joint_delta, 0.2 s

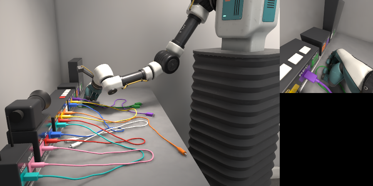R joints 24 14 56 -33 -72 128, 509 -495 784, 42 -20 -89, -42 -91 0, 6, tips 18 32 106, 18 63 107, 7 44 74, -10 40 66, -21 39 60. Torso joints 384. Base. Camera 915 535 1132, -57 -78 -26, -81 59 0

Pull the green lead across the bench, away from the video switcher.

R506497476493516511499t500502500i500498500m500500500r500500500l500500499
